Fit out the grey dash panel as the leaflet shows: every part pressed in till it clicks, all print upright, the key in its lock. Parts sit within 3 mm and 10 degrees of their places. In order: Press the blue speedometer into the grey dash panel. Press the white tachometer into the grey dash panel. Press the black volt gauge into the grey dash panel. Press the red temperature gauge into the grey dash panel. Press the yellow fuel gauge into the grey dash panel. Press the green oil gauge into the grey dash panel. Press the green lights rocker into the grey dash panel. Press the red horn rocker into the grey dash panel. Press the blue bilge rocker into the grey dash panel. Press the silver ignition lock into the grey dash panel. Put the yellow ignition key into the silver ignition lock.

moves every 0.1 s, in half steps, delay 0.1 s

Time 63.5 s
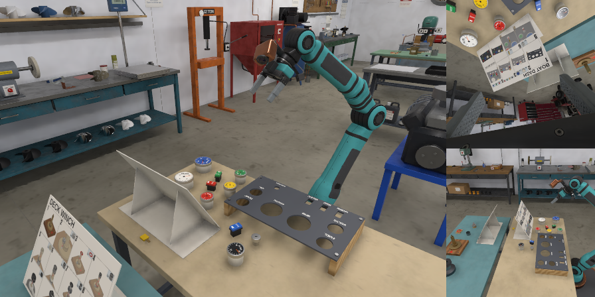C527 R531574492441577474540500408110

E479517
E448540
E415566
E393582
E391584
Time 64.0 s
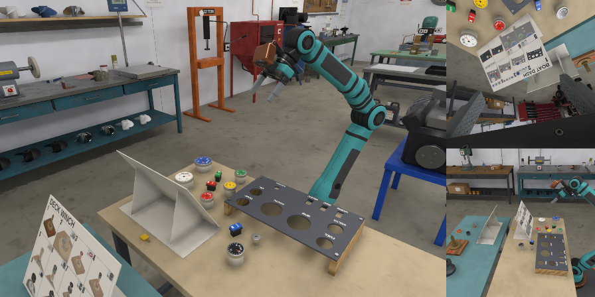C527 R531574491441577474540500408110

E410569
E443543
hold
hold
hold
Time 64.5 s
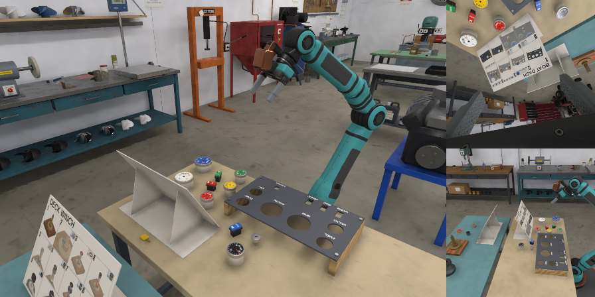C527 R530574491441577474540500408110

hold
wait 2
B499500501
B492499508
B480497521
B466495536
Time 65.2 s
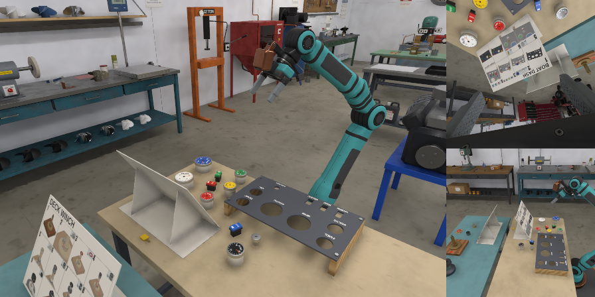C527 R531574491441577474541500409110

B455493548
B446491558
B440490564
B437489567
B438489566
